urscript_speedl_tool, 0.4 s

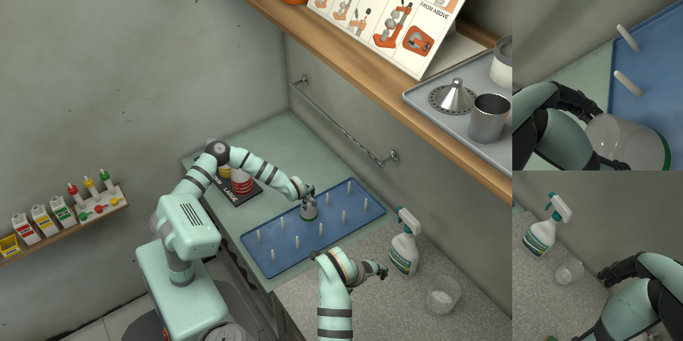R 143 1039 580, 0 100 0, 87 0 48, 81, tips 13 -10 103, 18 89 104, 3 90 105. L 38 1393 1142, 0 100 0, -42 0 -91, 55, tips 13 -6 105, 18 -73 106, 4 -73 106. Base. Camera 1478, -8 72 69, 99 12 0

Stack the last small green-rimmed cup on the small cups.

speedl(in_tool([0.000, 0.000, 0.000, 0.00, 0.00, 0.00]), a=5) # right
rq_move(0) # right
set_thumb([0.000, 0.000, 0.000]) # right
set_index([0.000, 0.000, 0.000]) # right
set_middle([0.000, 0.000, 0.000]) # right
speedl(in_tool([0.001, 0.000, 0.021, 0.00, 0.00, 0.00]), a=5) # left
rq_move(148) # left
set_thumb([0.000, -0.009, -0.001]) # left
set_index([0.000, 0.004, -0.001]) # left
set_middle([0.000, 0.002, -0.001]) # left
set_base([0.000, 0.000, 0.000])
